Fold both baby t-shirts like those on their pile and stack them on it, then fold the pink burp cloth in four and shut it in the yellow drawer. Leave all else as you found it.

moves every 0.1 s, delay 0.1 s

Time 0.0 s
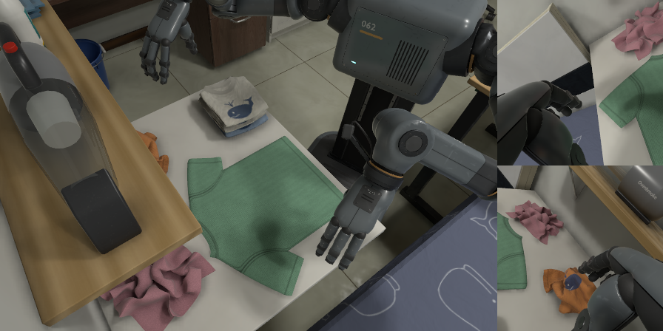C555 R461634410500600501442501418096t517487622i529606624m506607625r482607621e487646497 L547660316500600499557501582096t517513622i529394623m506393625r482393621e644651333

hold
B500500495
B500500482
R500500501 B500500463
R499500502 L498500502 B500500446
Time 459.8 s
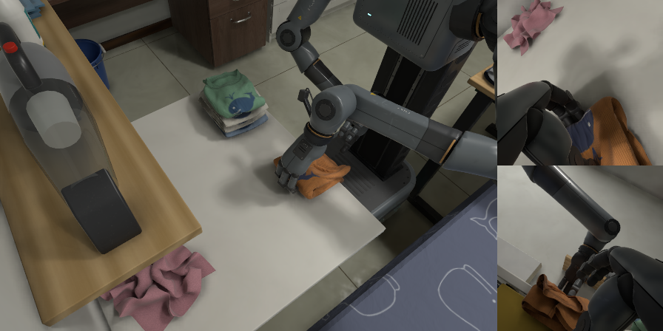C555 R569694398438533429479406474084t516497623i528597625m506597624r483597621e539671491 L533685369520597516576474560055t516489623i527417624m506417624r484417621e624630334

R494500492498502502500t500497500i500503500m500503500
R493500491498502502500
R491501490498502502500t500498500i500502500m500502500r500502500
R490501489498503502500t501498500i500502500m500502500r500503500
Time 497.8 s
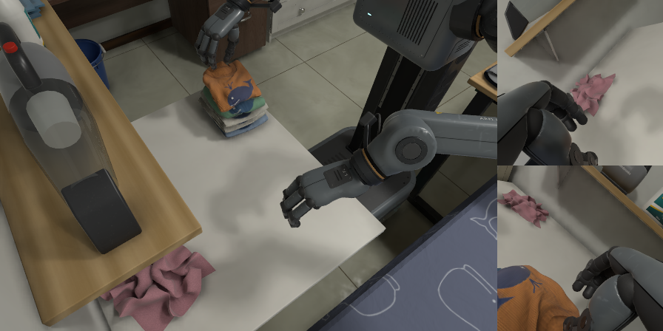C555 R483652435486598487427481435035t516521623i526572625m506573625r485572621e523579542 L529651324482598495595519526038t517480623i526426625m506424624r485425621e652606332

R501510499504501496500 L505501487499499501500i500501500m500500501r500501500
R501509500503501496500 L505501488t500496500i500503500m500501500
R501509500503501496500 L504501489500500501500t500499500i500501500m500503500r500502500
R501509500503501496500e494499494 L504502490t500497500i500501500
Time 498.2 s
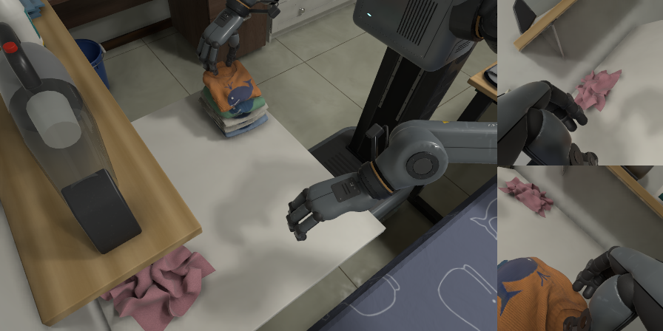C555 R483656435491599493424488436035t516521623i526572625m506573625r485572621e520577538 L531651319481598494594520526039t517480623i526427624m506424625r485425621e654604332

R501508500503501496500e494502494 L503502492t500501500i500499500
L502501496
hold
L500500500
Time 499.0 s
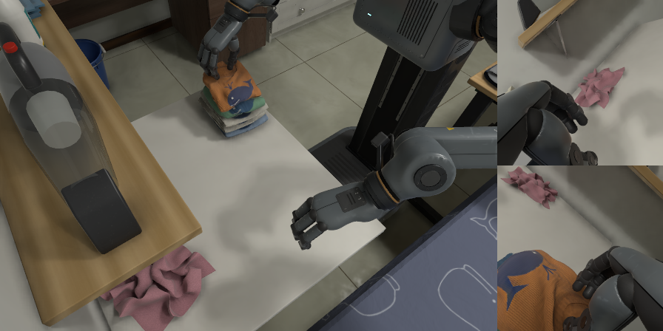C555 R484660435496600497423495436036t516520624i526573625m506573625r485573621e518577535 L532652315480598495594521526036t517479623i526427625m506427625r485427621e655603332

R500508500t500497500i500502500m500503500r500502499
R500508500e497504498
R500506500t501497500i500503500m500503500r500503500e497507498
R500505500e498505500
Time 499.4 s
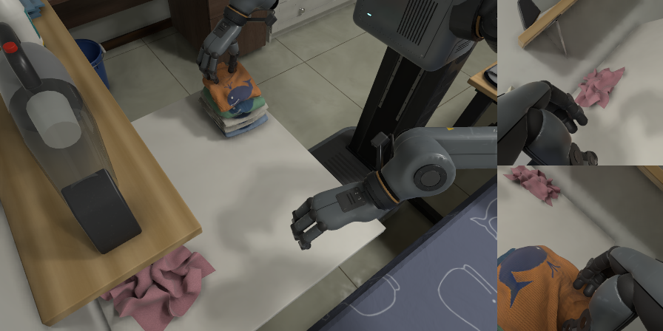C555 R484663435497600498423496436043t516517624i526576625m506577625r485576621e516577534 L532652315480598495594521526036t517479623i526427625m506427625r485427621e655603332

R500504500500500499500t500496500i500504500m500504500r500504500e498503499
R500503500t500497500m500502500e499503500
R500502500t500494500i501506500m500504500r500505500e499503499
R500502500501500500500t500496500i500504500m500502500r500502500e498503499
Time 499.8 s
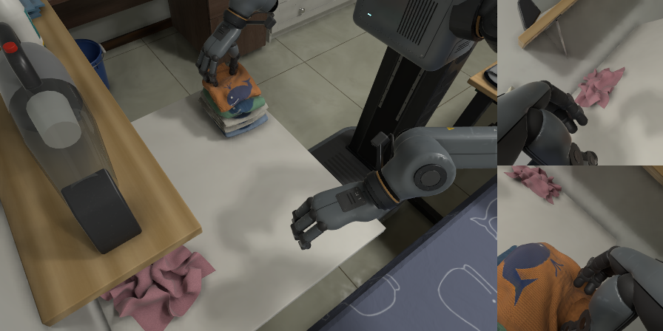C555 R484665435498600498423497436050t517514624i527580625m506581625r484580621e516579534 L532652315480598495594521526036t517479623i526427625m506427625r485427621e655603332

R500502500t500492500i501507500m500505500r500505500e498503499
R500503500t500494499m500503499r500503500e499502499
R500502500t500491499i501509499m500506500r499506500e499502498
R500501500t500493499
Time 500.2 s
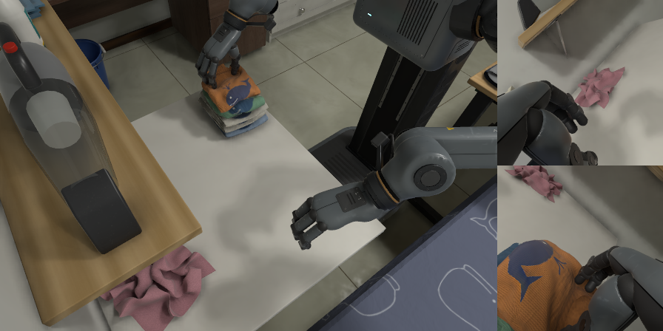C555 R484666435498600499423498436062t517507624i527586625m506585625r484585621e515580534 L532652315480598495594520526036t517479623i526427625m506427625r485427621e655603332

R500502500500501499500t500491499i501509499m500506500r500505500
Rm500503500
R500501500t500492500i501508500m500505500r500505500
Rm500504500
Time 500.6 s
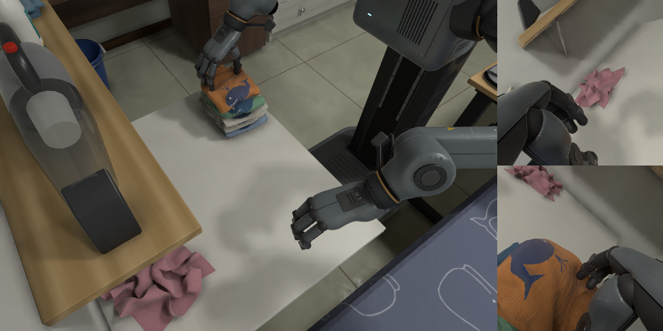C555 R484666435499600499423498436077t517499623i528594624m506591625r484590621e515580533 L532652315480598495594521526036t517479623i526427625m506427625r485427621e655603332

R500501500t501493500i501507499m500506500r499506500
Rt501497500
Rt500502501i500500501
Rt500505501i500496501
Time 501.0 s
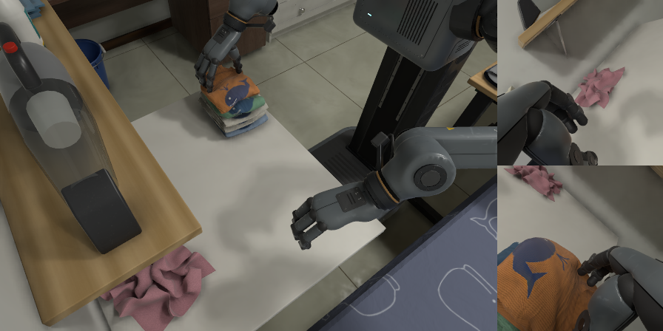C555 R484667435499600499423499436093t517490623i529602624m506597625r483597621e515580533 L532652315480598495594521526036t517479623i526427625m506427625r485427621e655603332

Ri500495501r500498500
Rt500507502i500494501m500498500r500495500
Rt500510502i500494501m500497500
Rr500497500
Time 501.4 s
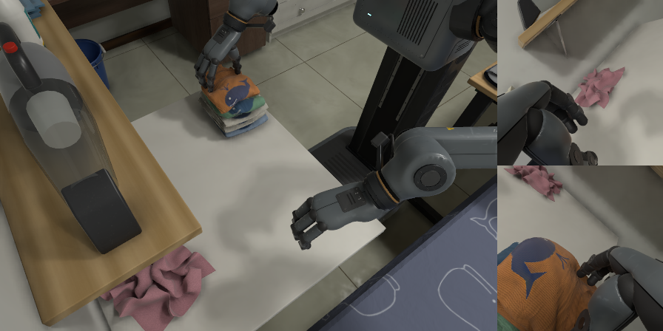C555 R484667435499600499423499436086t517496624i528598625m506598625r483596621e515580533 L532652315480598495594521526036t517479623i526427625m506427625r485427621e655603332

Rt500505500
Rt500500499i500499500r500498500
Rt500497499i500501500
Rr500498500
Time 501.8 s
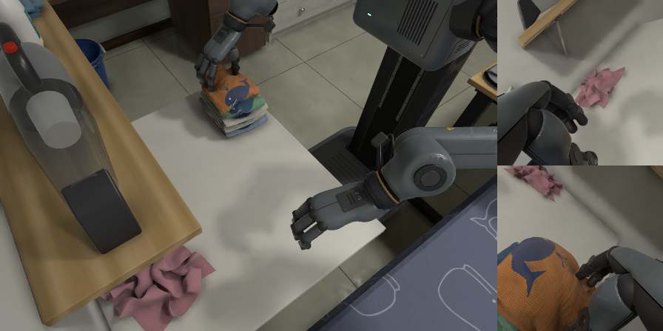C555 R484667435499600499423499436075t517503625i528594626m506595625r483592621e515580533 L532652315480598495594521526036t517479623i526427625m506427625r485427621e655603332

R500497500
R500489500t500497500i500501500m500501500r500502500
R500482500499500501500t500495500i500503500m500504500r499507500
R500478500499499502500t500494499i500504499m500505500r499509500
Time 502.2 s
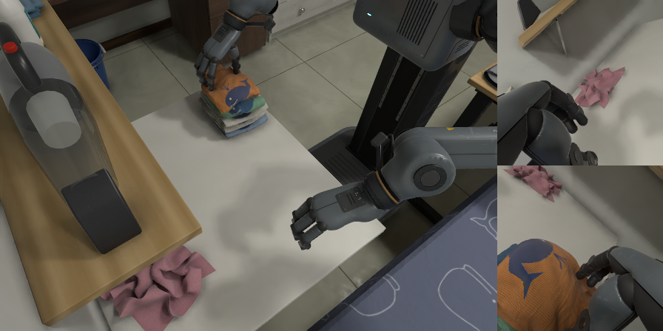C555 R484665435499600499423499436079t517500624i528595625m506595625r483591621e515580534 L532652315480598495594520526036t517479623i526427625m506427625r485427621e655603332

R500478500499499502500
R499479499498500502500
R497481498498500502500m500499500r500499500
R494483496498500503500m500499500r500499500
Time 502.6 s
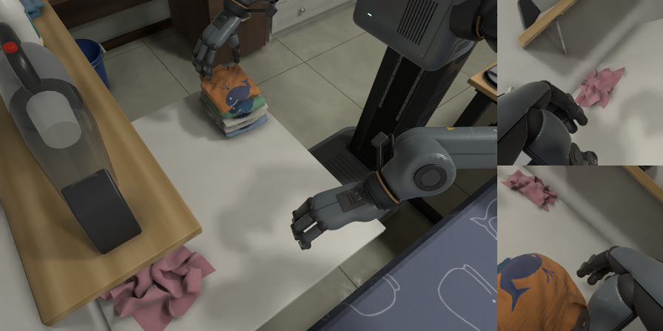C555 R484656435497600497423495436089t517494624i528599625m506600625r483600621e519579538 L532652315480598495594521526036t517479623i526427625m506427625r485427621e655603332

R489485493498499503500t500503500i500497500m500497500r500497500
R483486489498498503500t500505501i500497501m500499500
R477487485497498503500t500501500i500499500r500499500
R472489482497497504500t500504500i500496500m500495500r500496500
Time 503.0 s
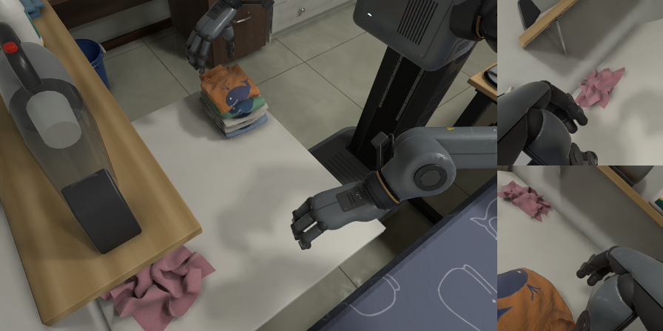C555 R479649432492599493425490435084t517497624i528597625m506598625r483597621e519578537 L532652315480598495594521526036t517479623i526427625m506427625r485427621e655603332

R469491480497496504500t500504500i500498500m500499500r500495500
R467492478497497503500t500499500i500500499r500499500
R466494478496497503500t500502500i500496500m500496500r500496500
R467496479496496503500t500508500m500489500r500495500
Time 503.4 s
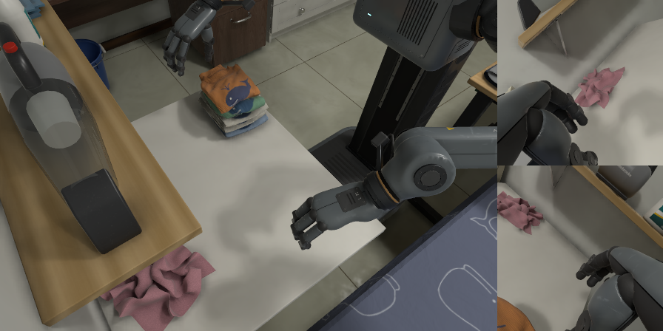C555 R466644423488599489428484432079t517500624i528595625m506596625r483593621e513577529 L532652315480598495594521526036t517479623i526427625m506427625r485427621e655603332

R472498482497497503500t500510500i499494501e489498480
R484499490t500502500i500495500m500495500r500495500
Rt500502500m500498500r500496500
Ri500497500
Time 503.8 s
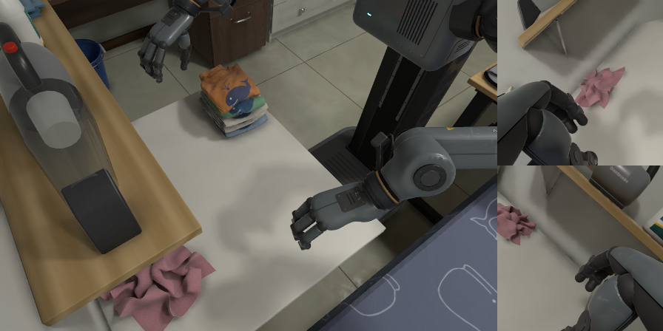C555 R454643416485598485432479430064t517507624i527589625m506586625r484589621e509576522 L532652315480598495594521526036t517479623i526427625m506427625r485427621e655603332

Rt500504500i500499500m500498500
Rt500498500m500500499
Rt500499500
Rt500506500i500496500m500498500
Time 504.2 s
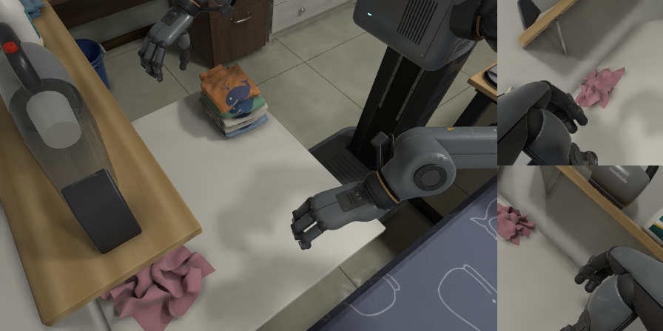C555 R454643416485598484432478430060t517508624i527586625m506584625r484586621e509576522 L532652315480598495594521526036t517479623i526427625m506427625r485427621e655603332

Rt500501500i500499500m500500501
Rt500502500i500497500m500499501
R500501500t500498499i500501500m500501500
hold
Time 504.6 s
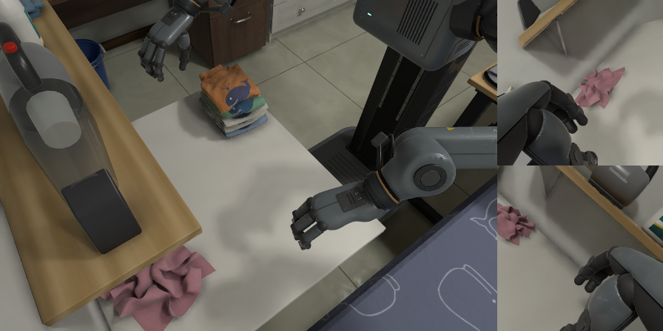C555 R454643416485598484432478430057t517510624i527583625m506584625r484586621e509576522 L532652315480598495594521526036t517479623i526427625m506427625r485427621e655603332

R500500500
Ri500501500 B506500500
B520500500
B534500500
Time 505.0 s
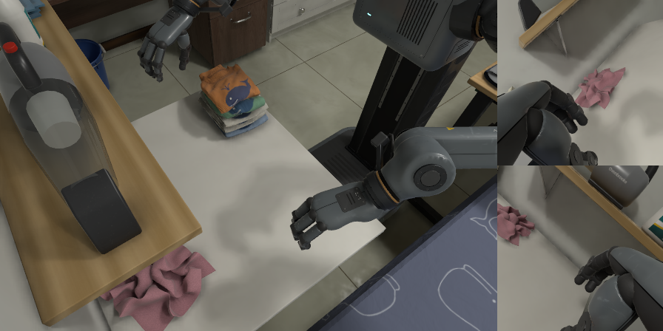C555 R454643416485598484432478430060t517509623i527584625m506585625r484585621e508576521 L532652314480598495594521526036t517479623i526427625m506427625r485427621e654603332

B540500500
B535500500
B521500500
hold
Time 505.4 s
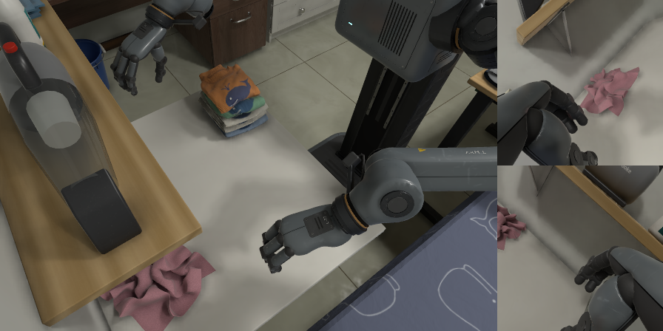C555 R440644406485598485432479430060t517509623i527585625m506585625r484585621e496576512 L519653305481598495594520526036t517479623i526427625m506427625r485427621e642603323

L506495504499500501500
hold
hold
hold
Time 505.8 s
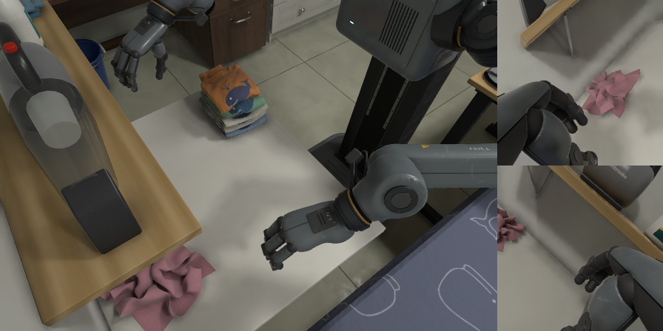C555 R441643406484597484432478430060t517509623i527585625m506585625r484585621e495576512 L519651305480598494594521526036t517479623i526427625m506427625r485427621e641603322

hold
hold
R502499500t500502500m500499500 L501499501m500501500r500501500
R502504491t500503500r500497500 L493503501500499500500t500498500i500501500r500502500
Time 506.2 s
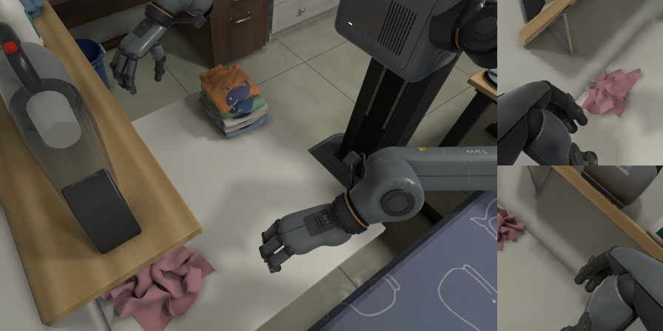C555 R440643406485598484432478430060t517509623i527585625m506585625r484585621e495576512 L519652305480598494594521526036t517479623i526427625m506427625r485427621e641603322

R502508480t500507500i500497500m500498500r501494500 L486507501500498501500t500494499i500503499m500502499r500504500
R503510474499499501500t500504500i500496500m500495500r500496500 L482508501t500496500i500504500m500503500
R505510473t500505500i500495500m500495500r500495500 L481509501499498501500t500497500i500502500m500502500r500504500
R506512472499499501500t500504500i500495500m500495500r500495500 L481508502499497502500t500501501i500499501
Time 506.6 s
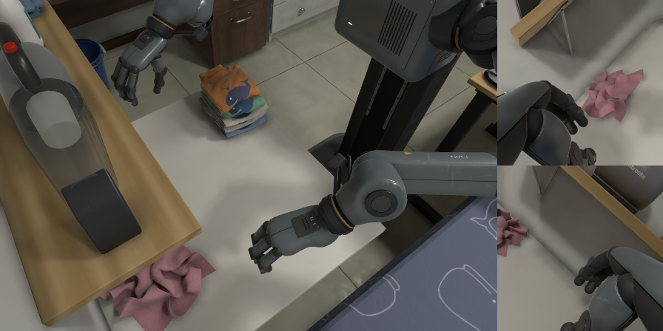C555 R441647397484597484432477430051t517514623i527582625m506581625r484581621e491577506 L513655305479598494594522528028t517475623i526430624m506430624r485431621e637608321

R506512470i500495500m500495500r500495500 L480509503t500497500i500504500m500505500r500504500
R505514468499499501500t500503500i500495500m500495500r500495500 L479511502500498501500t500496500
R505514467t500503500i499495500m500495500r500495500e491509470 L478512502499497501500t500495500i500505500m500505500r500505500
R505516467t500503500i499494500m500495500r500495500e492511468 L479512502499497502500t500496500i500504500m500504500r500503500
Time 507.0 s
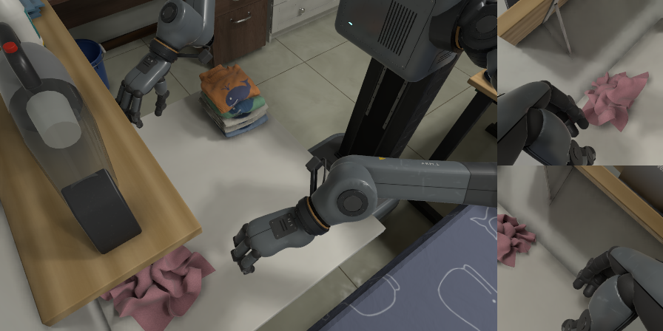C555 R444653384483597483434476429041t517518623i526575625m506575625r485574621e487581495 L504659306478597493592523532022t517472623i525434624m506434624r486435621e629615321

R505515467499499501500t500506500i499494500m500495500r500495500e494512470 L480512503499497502500t500496500i500504500m500505500r500504500
R505517467t500509500i499494500m500495500r500495500e495515469 L481513503499497501500t500496500i500505500
R505516467t500505500i499494500m500495500r500495500e497515469 L481513503500497501500i500502500m500501500r500503500
R504517468499500500500t500503500i499494500m500495500r500495500e498517469 L482513503500497501500t500492498i500504499m500502499
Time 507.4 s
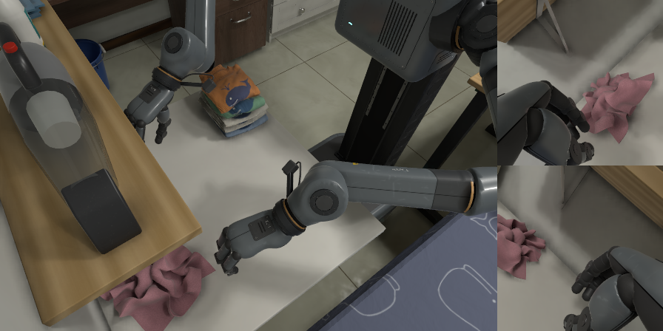C555 R446659369483597482435475429026t517525623i525568625m506569625r486568621e484586481 L495665307477597490590525535012t517467624i525439625m506440625r486439621e620623322

R504517469t500503500i499494500m500495500r500495500e500517470 L484513504500497501500t500497500i500504500m500503500r500503500
R504516470499500501500i500495500m500495500r500495500e502515470 L485512504500497501500t500499500i500501500m500501500
R504517472t500504500i500495500m500495500r500495500 L487513504500497500500t500502501m500501500r500502500
R502516473t500504500m500495500 L488512504t500499500i500501500
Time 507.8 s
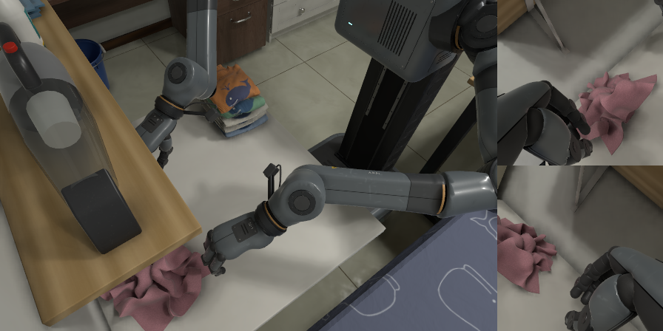C555 R447667356482597481435474429017t517528623i525561625m506562625r486562621e484593467 L488670308476597490588526539006t517464623i525442624m506441624r486443621e613629324

R502516475t500504500i500497500m500495500r500496500 L489512504499498500500t500495498i500504499m500502499r500504500
R502515477t500504500 L490512503499498500500t500496500i500504500m500504500r500505500
R503515479t500504500i500496499m500496499r500496500 L491511503500498500500i500504501r500505500
R502514481t500504500i499494499m500494499r500495500 L492510503500498500500i500503501m500504501
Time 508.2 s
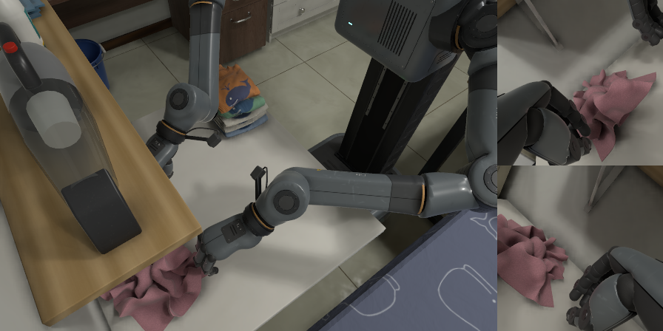C555 R448674345482597481435474429007t517533623i524557625m506557625r487557621e487600456 L483676310477597488587526542000t517461623i524445624m506444624r487447621e607633326

R501512483t500504500m500495500r500495500 L494510503500498500500t500497501i500504500m500504501
R501511485t500504500 L495509503t500497500i500503499m500501500
R501510487t500504500 L496507502500499501500t501491497i499507497m500502498
R501506492t500505500 L498503501t501489496i499507497m500503498
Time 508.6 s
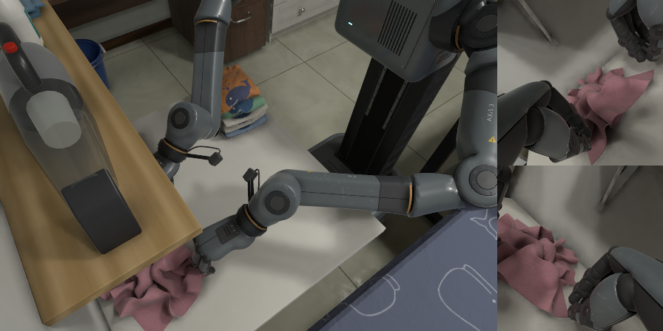C555 R449679339482597481435474429000t517538624i524552624m506552625r487552621e490606448 L481680311477597488586526544000t517460624i524447625m506448625r487449621e604636328

Rt500503499i500499500m500499500 Lt501493497i500505498m500503499
Rt501507498i500495499m500498499 Lt501497499i500503499m500501500
Rt501507497
Rt500503499i500497499m500499499
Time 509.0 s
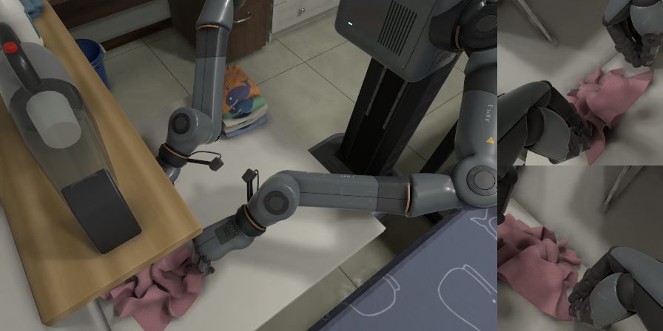C555 R449680336482597481435474429000t517541623i524552625m506551624r487552621e491608446 L480680311476596488586526544000t516458623i524448625m506449624r487449621e603637329

L500501500
R499501500 L500502500500500499500
R498504499501500499500 L499504499
R498508499 L498507498501500499500
R497510498501500499500 L497509498501500498500i500503499
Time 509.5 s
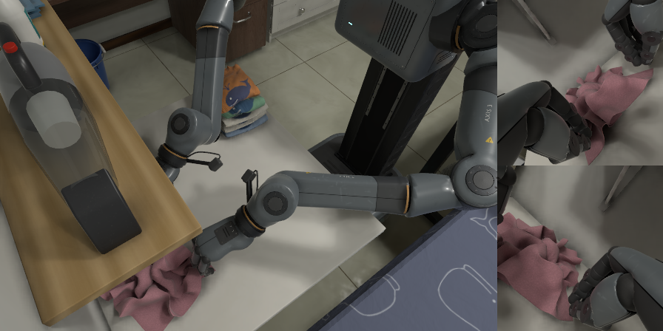C555 R448681336483597481435475429000t517540623i524552625m506550624r487552621e492609445 L480681311477597488586526544000t516459623i524448625m506449624r487449621e603637329

R497512498501500499500e506503492 L497510497
R497511498501500499500e506503490 L497510497501500498500
R498510498502500499500e506507492 L498510498
R498509499e505507494 L498507498501500499500t500497499
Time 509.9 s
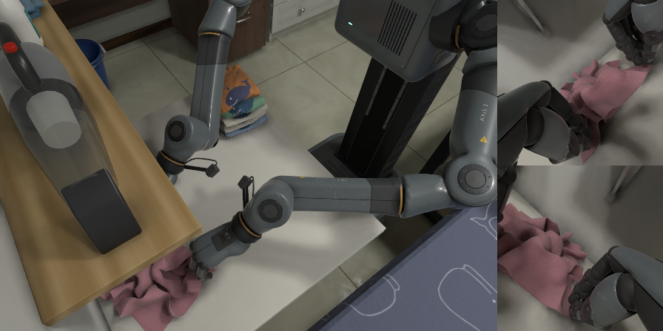C555 R447686336484597483434477428000t517540623i524552625m506550624r487552621e494611442 L479686309480597490587522545000t517459623i524448625m506449624r487449621e600638330

R498506499501500499500 L499506499t501491497i499507498m500502499r500504500
Rt501505499i500496499m500498500r500496500 Lt502485495i499511497m500504499
Rt501511496i499493497m500496499 Lt502484494i499511496m500504498
Rt502515494i499490496m500495498 L500502499
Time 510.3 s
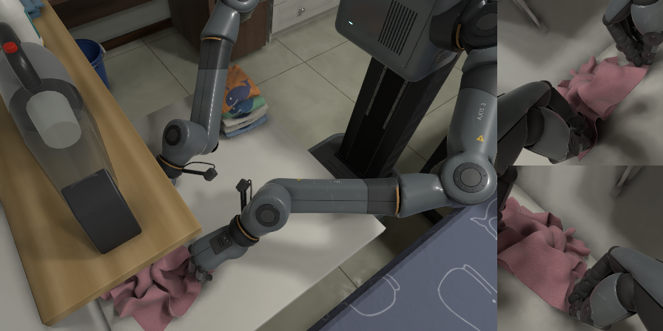C555 R447688335486598485434479428000t517540623i524552625m506550624r487552621e496612440 L478688309481598490587521545000t516458623i524448625m506449624r487451622e599638331

Rm500495498
R501501501 L502502498
R503501502t502513495 L506502497500500499500
R505501503500499499500 L509502496500501499500
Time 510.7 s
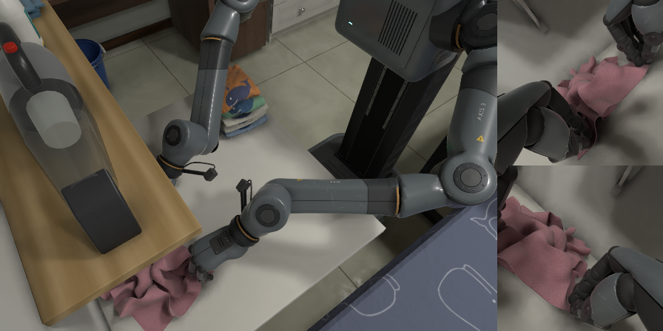C555 R447689335486598485434479428000t516543623i524551625m506549625r487548621e496612440 L478688309481598490587521545000t516456623i524449625m506449624r487453621e599638331

R507501504 L510502496500501499500i499511496
R508501504501499500500 L511502496501501499500
R508501504 L512502496501502499500
R509501505501499499500 L513502496500502499500
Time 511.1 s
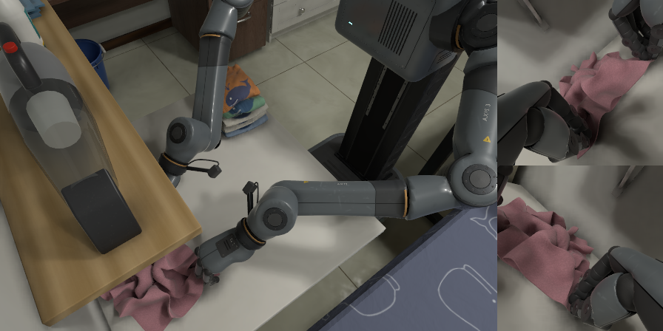C555 R449689337486598485435480427000t516543623i524551625m506549625r487548621e494611443 L482688308482598491588520544000t516456623i524448625m506448624r487453621e603637329

R510501506 L514502497500501499500
R511501506501499499500 L515502497501501499500e513493494
R511501507 L515502497501502499500
R512501507 L516502498
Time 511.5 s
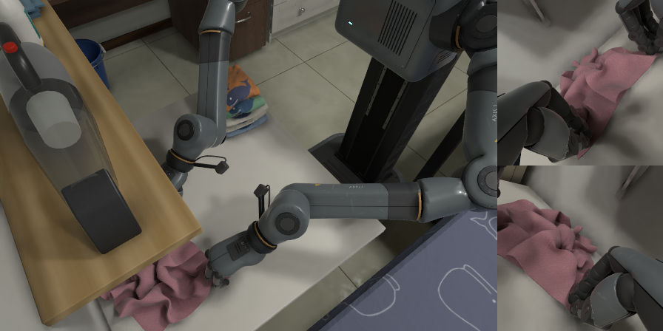C555 R454689340487598486435481426000t516543623i524551625m506549625r487548621e492610446 L488688306483598492589519542000t516456623i524448625m506448624r487453621e608635327

R513501508 L517502499500501499500
R514501508501499499500e496493508 L517502499500501499500
R514501508e496494507 L517502500t503487495
R515501508e496497509 L517502501500501499500
